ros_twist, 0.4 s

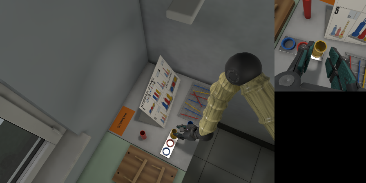R 644 -343 137, 58 1 -82, 2 -100 0, 40. Base. Camera 528 32 1467, 33 -34 -88, -86 -49 -13

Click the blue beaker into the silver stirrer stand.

twist: {linear: {x: -0.123, y: -0.142, z: 0.032}, angular: {x: 0.00, y: -0.01, z: -0.31}}
gripper: {position: 0.040}
cmd_vel: {linear: {x: 0.000, y: 0.000}, angular: {z: 0.000}}
